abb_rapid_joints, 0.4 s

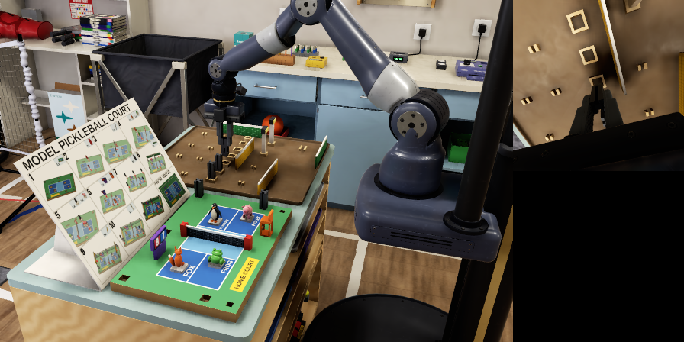R joints 16 55 66 0 59 76, 595 -150 87, 0 0 -100, -100 3 0, 17. Torso joints 441. Base. Camera 120 1118 656, 25 -86 -44, -96 -29 1
MoveAbsJ [15.6,55.2,65.5,-0.2,59.3,76.0], vmax, fine, tool0;
g_MoveTo 17.0;
Set_torso [441.1];
Set_base [0.0,0.0,0.0];

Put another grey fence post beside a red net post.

MoveAbsJ [9.6,48.1,67.1,-0.2,65.0,81.9], vmax, fine, tool0;
g_MoveTo 0.0;
